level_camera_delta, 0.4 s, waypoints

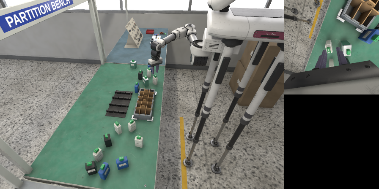R 91 710 1137, -1 100 -1, -86 -1 -51, 31. Base. Camera 852, -2 64 76, 100 2 0

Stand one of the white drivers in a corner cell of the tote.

R506514521501503499500 B500500500
